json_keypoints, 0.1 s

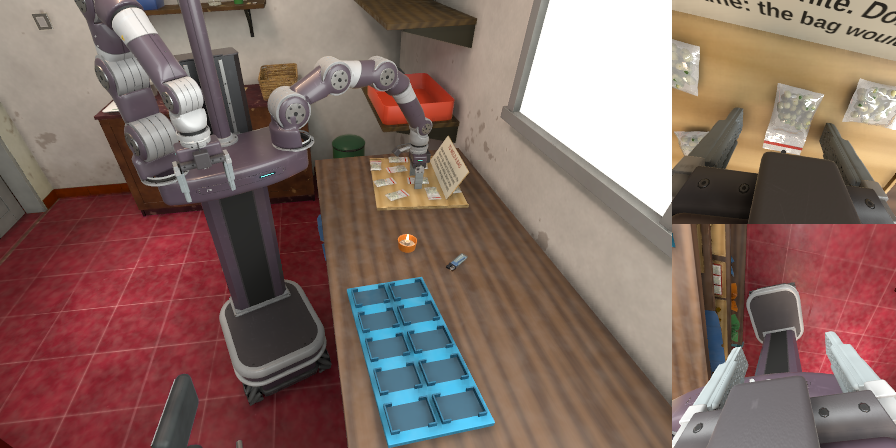R 261 -99 323, 0 0 -100, 0 -100 0, 94. L 67 672 20, 0 1 -100, 90 -43 0, 93. Base. Camera 1075 -141 785, -72 33 -61, 44 90 -4
{"right": {"points": [260.8, -99.0, 443.3, 260.7, -42.2, 323.2, 260.8, -156.2, 323.4]}, "left": {"points": [66.1, 671.2, 140.1, 117.6, 647.6, 20.1, 15.6, 696.7, 20.1]}, "base": [0.0, 0.0, 0.000]}

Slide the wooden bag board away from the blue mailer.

{"right": {"points": [261.0, -98.0, 443.7, 260.9, -41.2, 323.7, 260.9, -155.2, 323.8]}, "left": {"points": [73.1, 627.6, 131.4, 124.6, 602.5, 11.6, 21.9, 652.0, 11.3]}}
